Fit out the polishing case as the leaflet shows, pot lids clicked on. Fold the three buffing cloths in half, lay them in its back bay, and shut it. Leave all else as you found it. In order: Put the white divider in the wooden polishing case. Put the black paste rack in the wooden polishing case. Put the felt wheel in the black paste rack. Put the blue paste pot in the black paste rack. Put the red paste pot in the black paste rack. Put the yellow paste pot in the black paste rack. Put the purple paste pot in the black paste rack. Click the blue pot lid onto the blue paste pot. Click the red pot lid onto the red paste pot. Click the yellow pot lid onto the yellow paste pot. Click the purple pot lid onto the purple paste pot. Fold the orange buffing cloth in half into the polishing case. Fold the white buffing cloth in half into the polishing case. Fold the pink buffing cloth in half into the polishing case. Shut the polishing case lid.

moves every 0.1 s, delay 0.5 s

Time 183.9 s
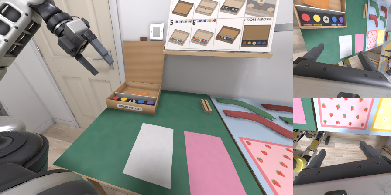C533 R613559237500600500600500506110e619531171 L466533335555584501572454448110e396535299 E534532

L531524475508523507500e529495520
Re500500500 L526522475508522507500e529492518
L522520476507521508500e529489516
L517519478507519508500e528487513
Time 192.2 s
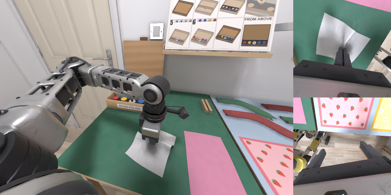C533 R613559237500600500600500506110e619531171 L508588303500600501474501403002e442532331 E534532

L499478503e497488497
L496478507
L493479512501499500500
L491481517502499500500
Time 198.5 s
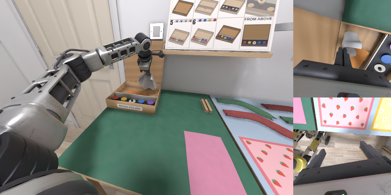C533 R613559237500600500600500506110e619531171 L505558400513585551480553418002e441529330 E534532

L501502506
L502504513
L504507519
L504510523e518500503
L504511524501499500500
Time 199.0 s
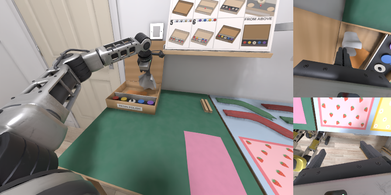C533 R613559237500600500600500506110e619531171 L505558400513585551480553418002e441529330 E534532

L503511521
L500513512
L498514502
L496512495
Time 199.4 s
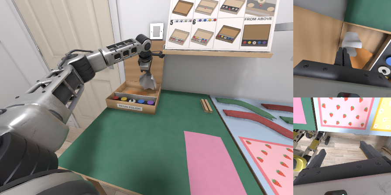C533 R613559237500600500600500506110e619531171 L506560405513585551480553417002e445530331 E534532

L494511491
L493510489
L493508489
L493507489
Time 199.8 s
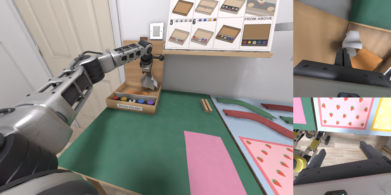C533 R613559237500600500600500506110e619531171 L507565413513585551480553418002e452531332 E534532

L492508489499500500500
L492509489
L492509490
L492509491499500500500
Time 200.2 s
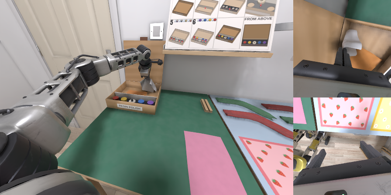C533 R613559237500600500600500506110e619531171 L505570410513584552480554418002e446533332 E534532

L492509491
L491510491499500500500
L491510491498500500500
L492510492
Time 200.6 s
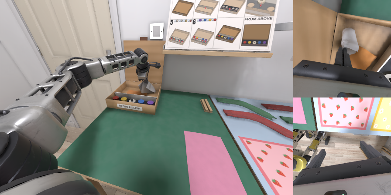C533 R613559237500600500600500506110e619531171 L501574405513585552480553418002e440535330 E534532

L492509492
L493508494499500501500
L495505496
L498503497e498496499
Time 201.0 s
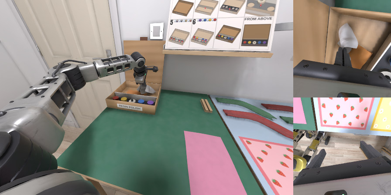C533 R613559237500600500600500506110e619531171 L498578401513585551480552417002e434537329 E534532

Le498497499
hold
hold
hold
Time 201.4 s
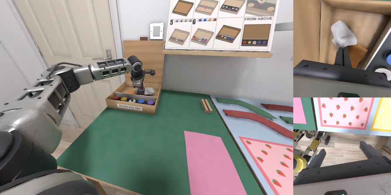C533 R613559237500600500600500506110e619531171 L494582398512586549480551416002e430538327 E534532

hold
hold
L501494501497499500500
L502488501495499500500
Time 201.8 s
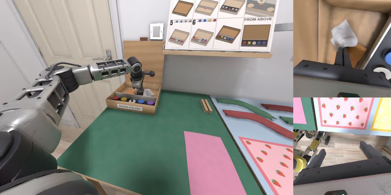C533 R613559237500600500600500506110e619531171 L494583397512587549480550416002e429538327 E534532

L503483500492498501500
L503480500490497502500
L503477501489497502500
L503477500489497502500
L504479499490495501500
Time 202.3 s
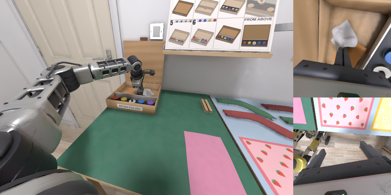C533 R613559237500600500600500506110e619531171 L494581397512588546481548414002e430537327 E534532

L505482499492493500500
L504487499494489499500
L503492499495484498500
L503494499496483497500
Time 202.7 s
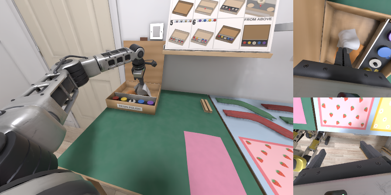C533 R613559237500600500600500506110e619531171 L495572397508594532483533407002e438533330 E534532

L503494498497483497500
L503495498497483498500
L503495498496482498500e511493499
L504496498496483497500
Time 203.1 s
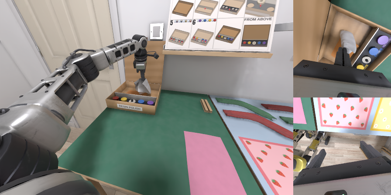C533 R613559237500600500600500506110e619531171 L497565397505597522497522403002e448529331 E534532

L504496499497483497500
L504498499497483497500
L503499499498482498500
L503499499499482498500
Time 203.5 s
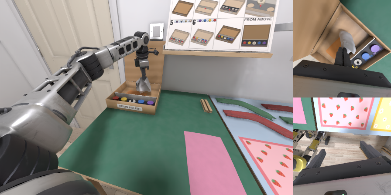C533 R613559237500600500600500506110e619531171 L498563396504598518524516404002e452527332 E534532

L503499499500483497500
L502500499500483497500
L502500499499482497500
L503500499499482498500
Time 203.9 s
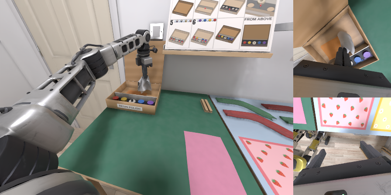C533 R613559237500600500600500506110e619531171 L500561395504599514549510414002e457525331 E534532

L503500499499482498500
L503500499500483497500
L503500499500483497500
L502501499499482498500e502497499
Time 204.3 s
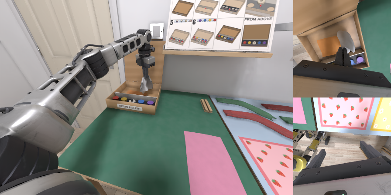C533 R613559237500600500600500506110e619531171 L501561395504599514571507430002e457526331 E534532

L503501499499483498500
L503500499500487498500
L502500500500491498500
L500500500500495499500
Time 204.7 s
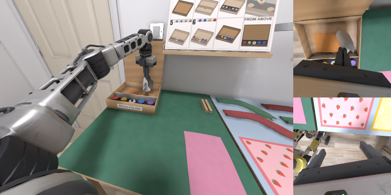C533 R613559237500600500600500506110e619531171 L502561394504599514588504452002e458526331 E534532

hold
L500500500
hold
hold
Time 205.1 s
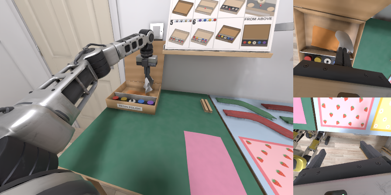C533 R613559237500600500600500506110e619531171 L504561394503599514596501473002e459525331 E534532

hold
hold
hold
hold
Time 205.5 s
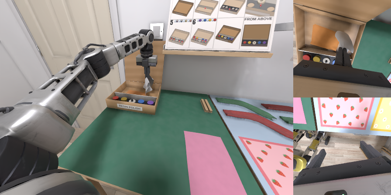C533 R613559237500600500600500506110e619531171 L504561394503599514597500476002e459525331 E534532

hold
hold
hold
hold
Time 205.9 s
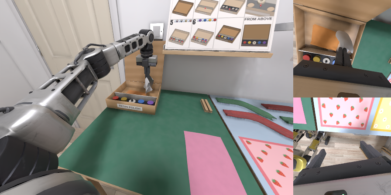C533 R613559237500600500600500506110e619531171 L504561394503599514597500476002e459525331 E534532

L502502499499496499500
L503503499499491499500
L504505498499487498500
L505506498499485497500
L506506498499484497500
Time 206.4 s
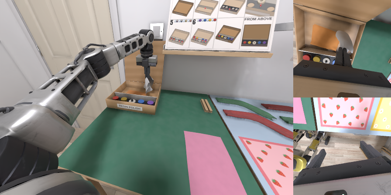C533 R613559237500600500600500506110e619531171 L504561394503599514597500476002e459525331 E534532

L507506497499483497500
L506506497499483497500
L505507498499484497500
L503508499499486497500
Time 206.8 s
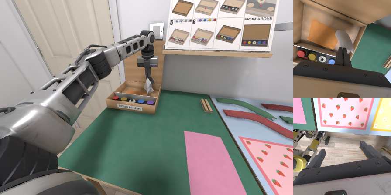C533 R613559237500600500600500506110e619531171 L505563393504599513600498491002e460526331 E534532

L500509500499489497500
L496510502499493497500
L492511503500498497500e486504500
L489510504500501496500
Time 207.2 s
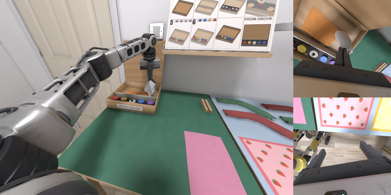C533 R613559237500600500600500506110e619531171 L508565392505599513598493516002e460528332 E534532

L487508505500503495500
L487508505501504495500
L487507505501503496500
L487506505501503496500
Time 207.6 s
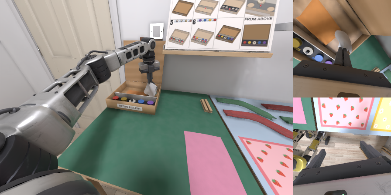C533 R613559237500600500600500506110e619531171 L507570393507599512595489530002e458530332 E534532

L487507504501504495500
L487507504501504495500
L486507505501503495500
L487507505501503495500
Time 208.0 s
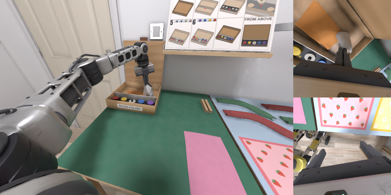C533 R613559237500600500600500506110e619531171 L502574395514598513595483526002e450533332 E534532

L487506505500503495500
L487506505500503495500
L487506504501503496500
L490506503501503497500
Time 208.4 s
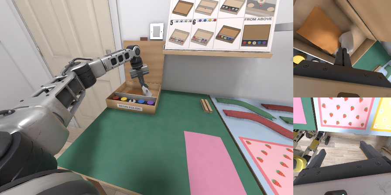C533 R613559237500600500600500506110e619531171 L496577397522597513595476521002e444536331 E534532

L493504503501502498500
hold
L499500500500500499500
hold
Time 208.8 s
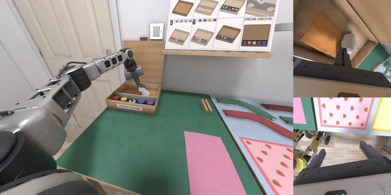C533 R613559237500600500600500506110e619531171 L490580399530595513593468516002e438538330 E534532

hold
hold
hold
L498501502500499498500
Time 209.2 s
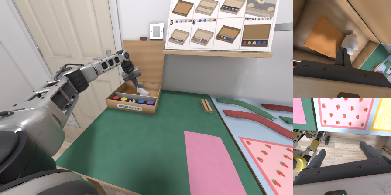C533 R613559237500600500600500506110e619531171 L487581400533594513593466513002e436540330 E534532

L496502504499499496500
L493502506499498494500
L493502506499497493500
L492503507499497492500
L492503507499497492500
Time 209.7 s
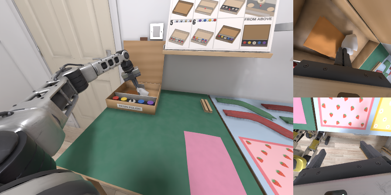C533 R613559237500600500600500506110e619531171 L487581400534593513593465513002e435540330 E534532

L491502508499497492500
L491503507499497492500
L494502506499498494500
L495501504499498496500
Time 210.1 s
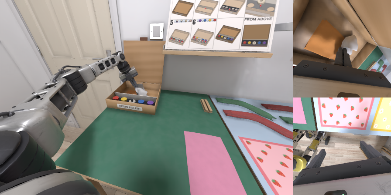C533 R613559237500600500600500506110e619531171 L484582402542590513588456517002e434541329 E534532

L498501502
hold
hold
hold
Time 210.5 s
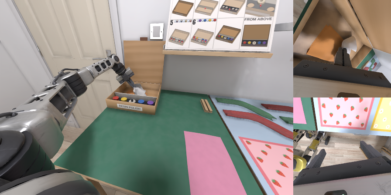C533 R613559237500600500600500506110e619531171 L480583405552584513581446522002e433543329 E534532

hold
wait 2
L500499500498498498500
L500499500497496496500
L499500499495494495500
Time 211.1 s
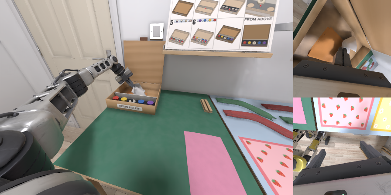C533 R613559237500600500600500506110e619531171 L480584406554583513580445523002e434544329 E534532

L499499499494492494500
L499498500493491494500
L499499500493491494500
L499499499493492494500
L498499499494492494500
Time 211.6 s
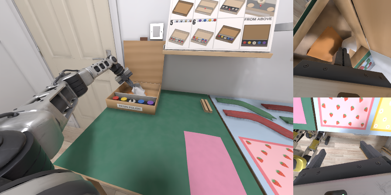C533 R613559237500600500600500506110e619531171 L480583406556582513577443528002e434544329 E534532

L499499500495493495500
L500499500497496497500e497498499
L500500500498498499500
hold
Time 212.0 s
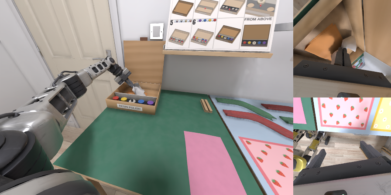C533 R613559237500600500600500506110e619531171 L479583406562578512567440544002e433545328 E534532

L500500500
hold
hold
hold
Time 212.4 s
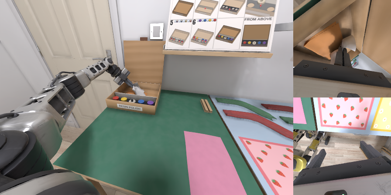C533 R613559237500600500600500506110e619531171 L479582406565574513559439553002e431546328 E534532

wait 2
L500501500502503500500
L499502500505506501500
L498503500507508503500
L498503500508511503500
L498503500509512503500
L499504500509512504500
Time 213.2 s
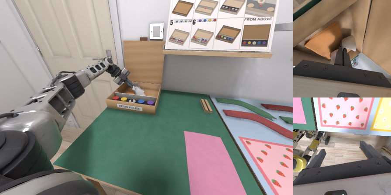C533 R613559237500600500600500506110e619531171 L479582406565575513559439553002e431545328 E534532

L498504500509512504500
L498504500509512503500
L498504500509512503500
L498504500509512504500
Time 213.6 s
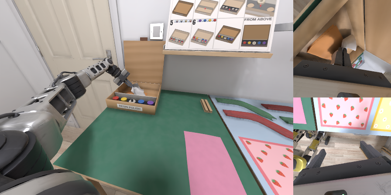C533 R613559237500600500600500506110e619531171 L478584406565575511568436537002e432546328 E534532

L498503500509512504500
L498503500509512504500
L498504500509512503500
L498504500509511503500
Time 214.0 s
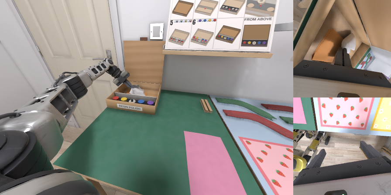C533 R613559237500600500600500506110e619531171 L477585406563577510576436515002e433546329 E534532

L498503500507509503500
L499501500505506502500
hold
L499500500501501500500
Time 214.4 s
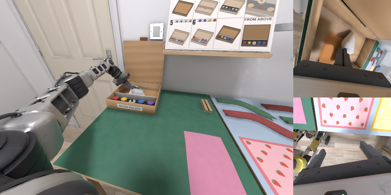C533 R613559237500600500600500506110e619531171 L476587406560579510580441491002e434546329 E534532

hold
L500500500
hold
hold
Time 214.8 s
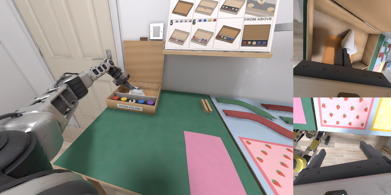C533 R613559237500600500600500506110e619531171 L476588406559580511580445476002e433547329 E534532

L501495499500500503500
L502488498501500507500
L503482497502499510500
Re500500501 L504479496503499512500e497483499
L505477496503500513500
L504476496503500513500
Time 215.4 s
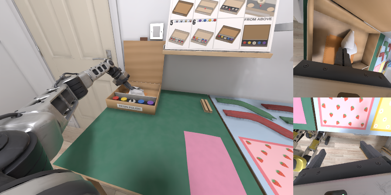C533 R613559237500600500600500506110e619531171 L476588406559580511580445475002e433547329 E534532

L504476495503499513500
L504476494502500514500
L504475491501504513500
L505473488500508512500
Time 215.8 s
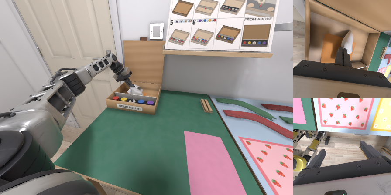C533 R613559237500600500600500506110e619531171 L477581405547587513587457475002e432542328 E534532

L504473486500511512500
L504474485500511512500
L505476483499511512500
L506480481499512511500
